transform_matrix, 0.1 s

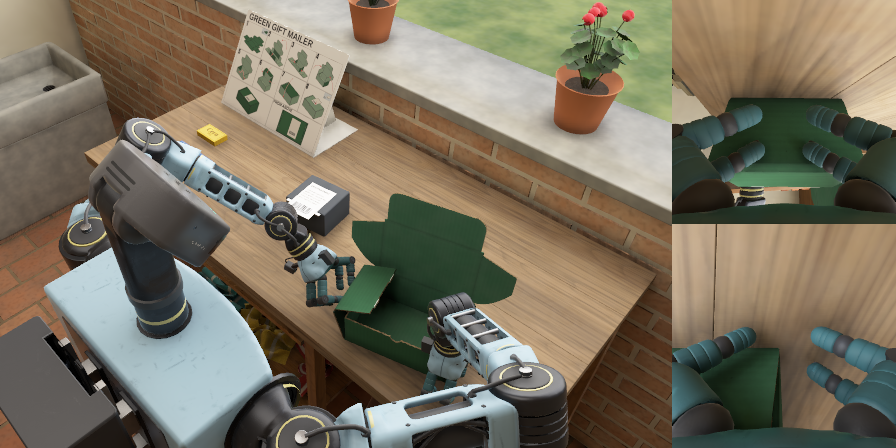R 474 -191 3, 5 -6 -100, -96 -28 -3, 43, tips 19 -30 114, 19 29 114, -19 29 113, -19 -29 114. L 469 83 43, 19 -64 -74, 96 29 0, 33, tips 19 25 110, 19 -25 110, -19 -25 109, -19 25 109. Base. Camera -128 -483 1045, 52 51 -69, 70 -71 0
right matrix: 0.275 -0.960 0.047 0.474 -0.959 -0.278 -0.062 -0.191 0.073 -0.028 -0.997 0.003; gripper: 0.043; thumb: 0.019 -0.030 0.114; index: 0.019 0.029 0.114; middle: -0.019 0.029 0.113; ring: -0.019 -0.029 0.114
left matrix: -0.215 0.958 0.191 0.469 0.713 0.288 -0.639 0.083 -0.667 -0.001 -0.745 0.043; gripper: 0.033; thumb: 0.019 0.025 0.110; index: 0.019 -0.025 0.110; middle: -0.019 -0.025 0.109; ring: -0.019 0.025 0.109
base: 0.000 0.000 0.000

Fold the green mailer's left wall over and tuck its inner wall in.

right matrix: 0.279 -0.960 0.035 0.472 -0.956 -0.282 -0.083 -0.191 0.090 -0.010 -0.996 -0.004; index: 0.019 0.030 0.114; middle: -0.019 0.030 0.113
left matrix: -0.204 0.958 0.203 0.475 0.675 0.288 -0.680 0.065 -0.709 -0.001 -0.705 0.062; thumb: 0.019 0.024 0.110
